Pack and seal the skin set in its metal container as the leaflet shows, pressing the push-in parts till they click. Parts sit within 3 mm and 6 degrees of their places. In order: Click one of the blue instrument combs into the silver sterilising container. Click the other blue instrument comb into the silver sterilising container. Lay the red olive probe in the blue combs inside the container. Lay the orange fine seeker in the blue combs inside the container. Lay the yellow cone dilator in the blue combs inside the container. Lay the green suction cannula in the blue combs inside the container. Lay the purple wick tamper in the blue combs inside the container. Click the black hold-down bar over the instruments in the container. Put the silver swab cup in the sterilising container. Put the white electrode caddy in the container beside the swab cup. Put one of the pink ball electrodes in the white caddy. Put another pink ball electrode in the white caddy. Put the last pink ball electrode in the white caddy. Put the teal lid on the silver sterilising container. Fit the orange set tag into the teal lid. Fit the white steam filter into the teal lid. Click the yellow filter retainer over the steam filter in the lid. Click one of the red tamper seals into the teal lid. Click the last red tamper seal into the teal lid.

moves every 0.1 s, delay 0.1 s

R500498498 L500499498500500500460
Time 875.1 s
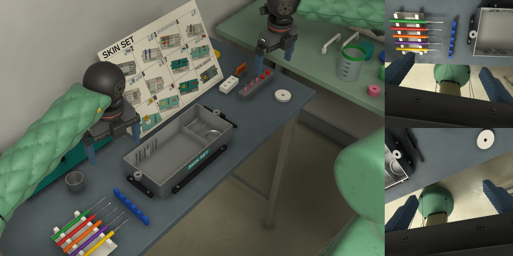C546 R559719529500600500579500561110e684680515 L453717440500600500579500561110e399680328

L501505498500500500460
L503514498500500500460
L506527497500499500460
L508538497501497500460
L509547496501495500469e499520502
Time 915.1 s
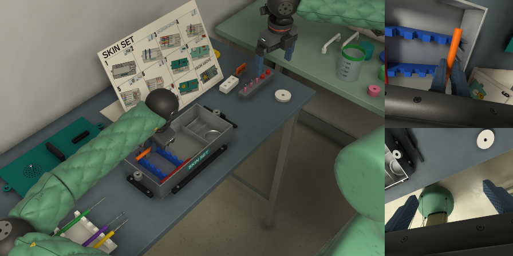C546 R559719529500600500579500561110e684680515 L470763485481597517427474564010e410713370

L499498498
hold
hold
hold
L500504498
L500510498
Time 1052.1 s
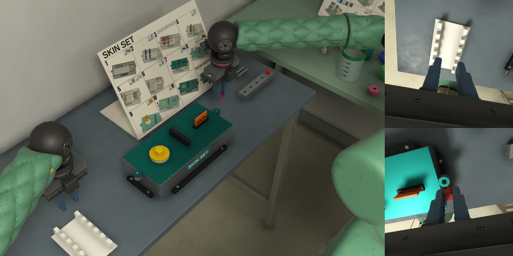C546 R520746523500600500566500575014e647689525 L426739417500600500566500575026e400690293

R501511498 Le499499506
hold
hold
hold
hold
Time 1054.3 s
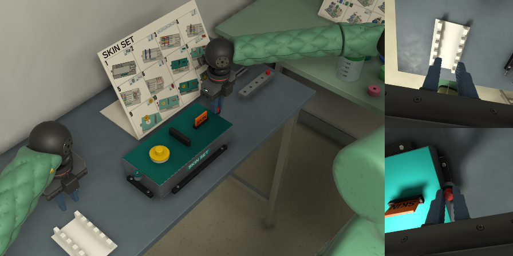C546 R519758522500600500566500575014e646692526 L426738417500600500566500575026e400690293

hold
hold
hold
R502505500
R502501500500500500512
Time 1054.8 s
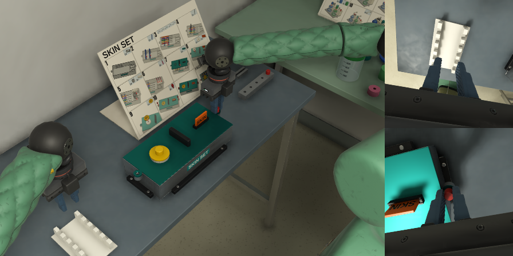C546 R519758522500600500566500575014e645693526 L426739417500600500566500575026e400689294

R502500500
hold
hold
hold
hold
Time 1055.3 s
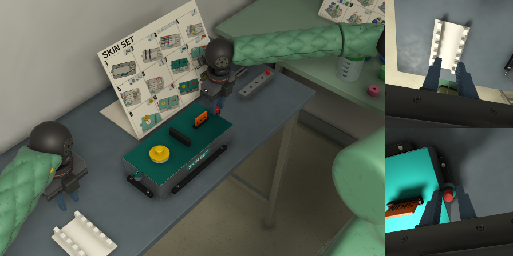C546 R519758523500600500566500575026e646693526 L426739417500600500566500575026e400689293

hold
hold
hold
R502489500
R504478502
R511471512
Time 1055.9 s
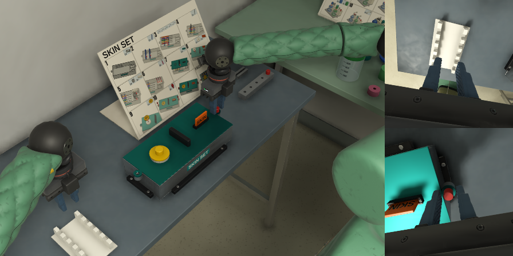C546 R519757522500600500566500575026e646692526 L426739417500600500566500575026e400689293

R520472524
R530481536e523493496
R536492543
R538499547
R539502549e523505495
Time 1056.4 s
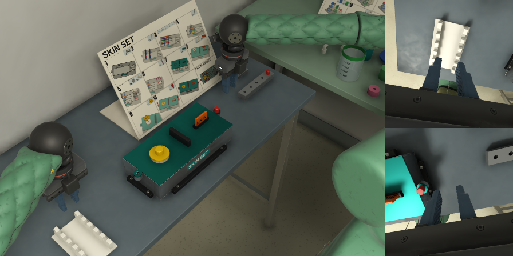C546 R531746537500600500566500575026e657688524 L426739417500600500566500575026e400690293

R539504548e520502495
R539503547
R540504548501501500500
R538504547
R535508542e506505498
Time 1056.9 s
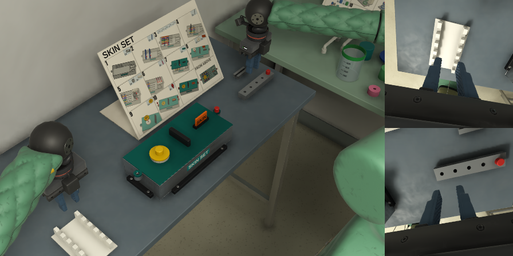C546 R552748564500600499566501575026e671690520 L426739417500600500566500575026e400689293

R531513537e503505499
R524517529e498506501
R516522520e495507502
R509522511e492508503
R503519503
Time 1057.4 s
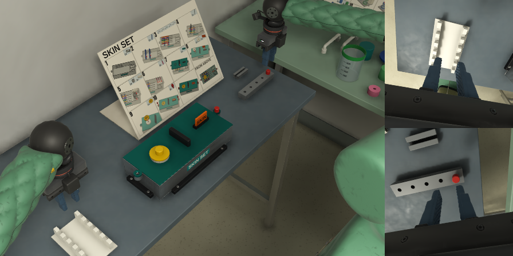C546 R566757583500600500567500575026e676692518 L426738417500600500566500575026e400689293

R501510500
hold
R500498498
R500498498
hold
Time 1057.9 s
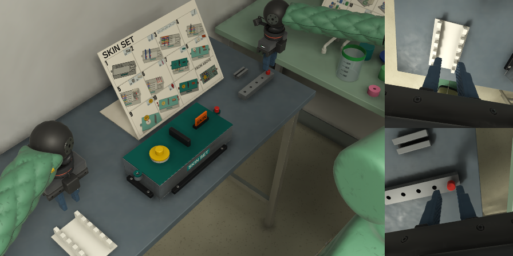C546 R567763584500600500567500575026e676694518 L426738417500600500566500575026e400689293

hold
R499498499
R499497498
R499497498
hold
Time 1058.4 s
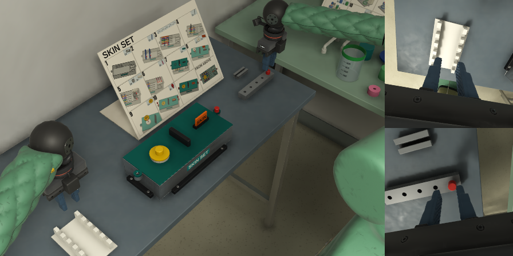C546 R567762583500600500567500575026e676694518 L426739417500600500566500575026e400689293

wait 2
R501502500
R502505501
R503507502
R503508503
R502509501
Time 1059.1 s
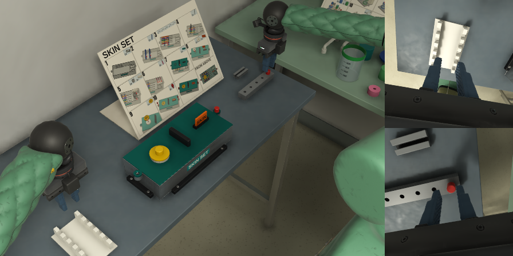C546 R567765584500600500567500575026e676695518 L426738417500600500566500575026e400689293

R501508499
R500506499
R500503499
R500501499
hold
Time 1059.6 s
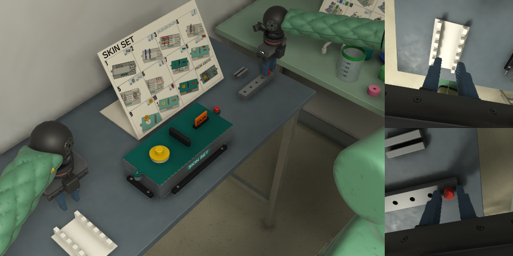C546 R568769585500600500567500575026e675697519 L426738417500600500566500575026e400689293

R500498499500500500474
hold
hold
hold
hold
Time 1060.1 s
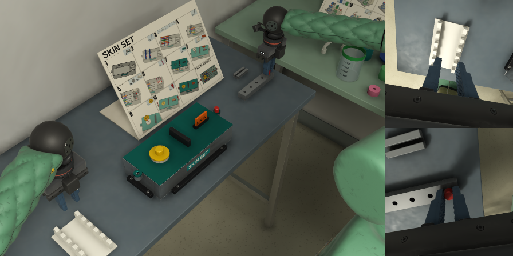C546 R568769585500600500567500575014e675697519 L426738417500600500566500575026e400689293

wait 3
R500487499
R500475499
R500466498
R499462496e494488503
R494457492e493485502
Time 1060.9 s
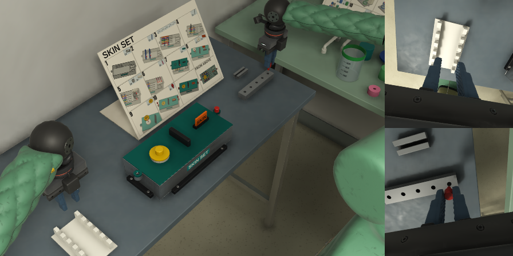C546 R567759585500600500567500575014e676695518 L426738417500600500566500575026e400689293

R489456485
R480461475
R472469466
R466481459e479495507
R463490454e475495508
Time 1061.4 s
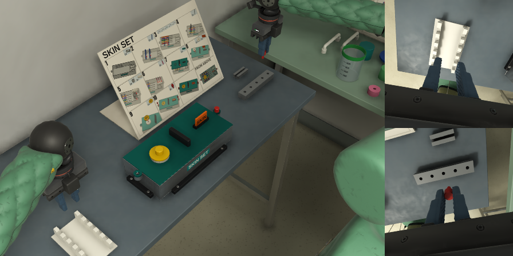C546 R557740572500600500567500575014e674688519 L426738417500600500566500575026e400689293

R462496453e474499508
R461498452e469501509
R461498452e466499509
R460498451e463500509
R460498451e463499508
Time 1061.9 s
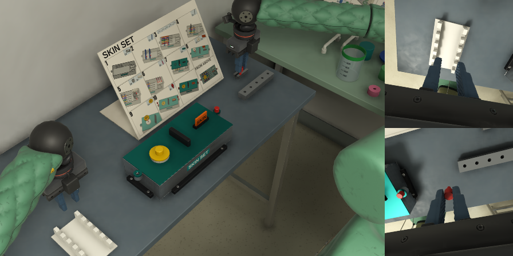C546 R536738547500600500567500575014e662686522 L426739417500600500566500575026e400689293

R461498452
R461498453
R461498453e456501506
R462498453e453498504
R462498452e453499503
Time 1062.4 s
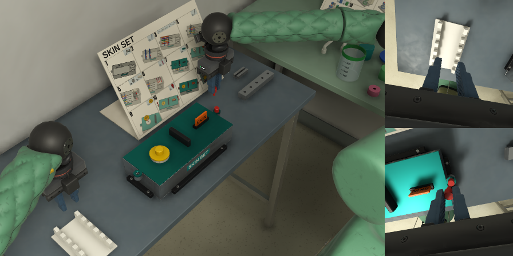C546 R514738521500600500567500574014e643685526 L426738417500600500566500575026e400689293

R461499451e449500501
R462498453
R462499453
R461497452
R462498452e445499493
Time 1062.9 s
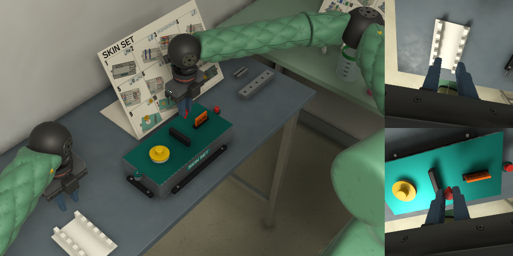C546 R492738495500600500567500575014e618683526 L426739417500600500566500575026e400690293

R462498452e446498491
R463498454e445500488
R463501454e445505486
R465505458e449506485
R471510464
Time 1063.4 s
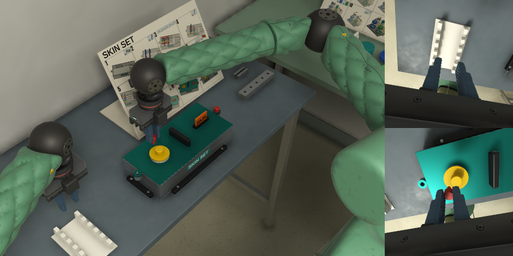C546 R471738470500600500567500575014e590681520 L426739417500600500566500575026e400689293

R479516473
R486521481
R494522489
R499520496
R501510499
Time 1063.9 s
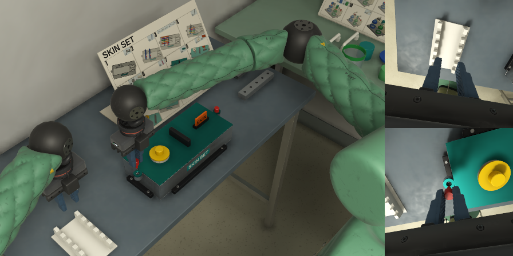C546 R462749458500600500567500574014e575687515 L426739417500600500567500575026e400689294

hold
hold
hold
R501499500
hold
R502499501
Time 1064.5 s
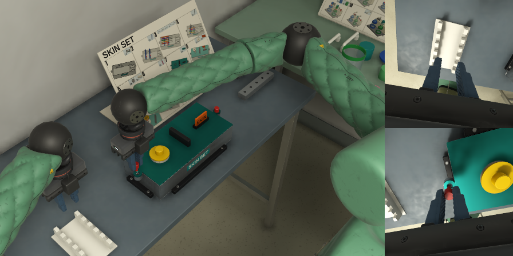C546 R462751458500600500567500575014e575689515 L426739417500600500566500575026e400689294

R503499501
hold
R502499500
hold
hold
R502501499
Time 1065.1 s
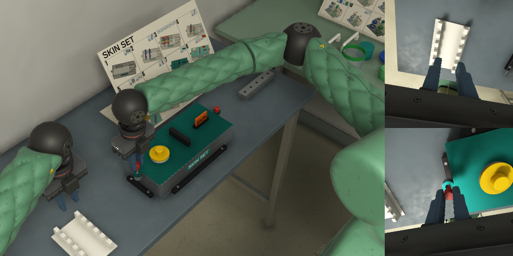C546 R462751459500600500567500575014e575689515 L426739417500600500566500575026e400689294

R502504498
R502506498
R502507499
R501508499e495506498
R501508499e495506498
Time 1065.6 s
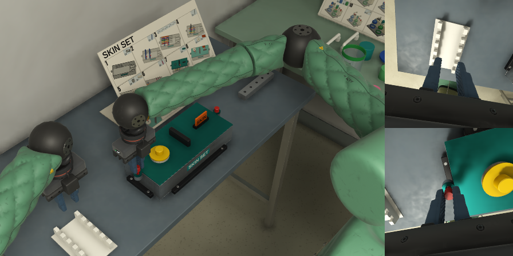C546 R462755458500600500567500575014e575691515 L426739417500600500566500575026e400689294

R502509500e495507498
R502507500
R502507500
R502509500
hold
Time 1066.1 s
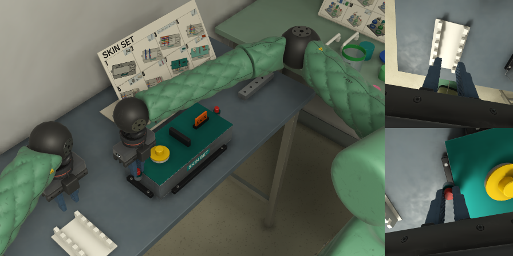C546 R462758458499600500567500575014e575692515 L426738417500600500566500575026e400689294

hold
R502505500
R502501500500500499512
R502500500
hold
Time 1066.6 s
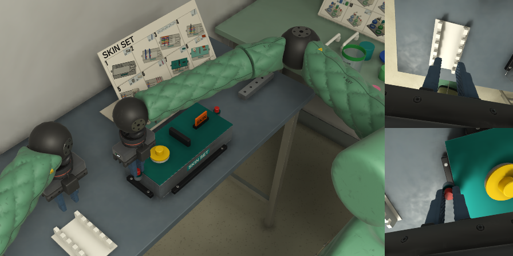C546 R462758458501600500567500575018e575692515 L426739417500600500566500575026e400689294

hold
hold
hold
R501498500
hold
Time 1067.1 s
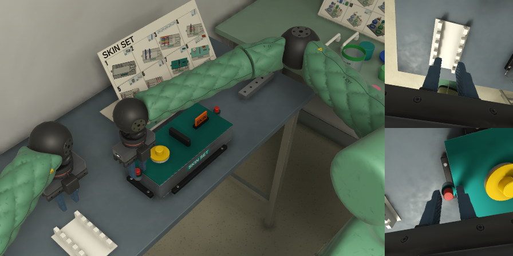C546 R463758458501600500567500575026e575692515 L426738417500600500566500575026e400689294

hold
R502489500
R504478500
R512468502
R522464505500499501534e516484506
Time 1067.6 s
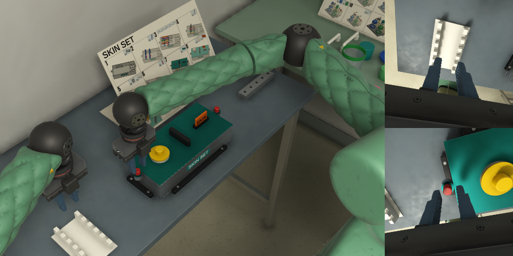C546 R463752458501600500567500575026e575690515 L426739417500600500566500575026e400689294

R533464509e528483510
R542467511e535485511
R548471513e542488512
R551472514
R553474514
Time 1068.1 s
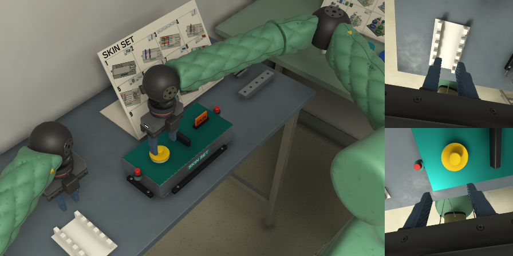C546 R483735464499600500566500575060e594680521 L426738417500600500566500575026e400689294

R555475514
R552475514
R547478512e544493503
R537482510
R525487506
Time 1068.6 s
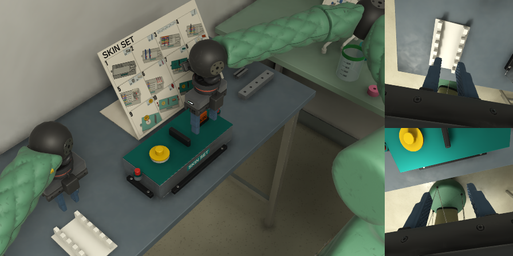C546 R510723472499600500566500575060e622675525 L426739417500600500566500575026e400689293

R513494503
hold
hold
hold
hold
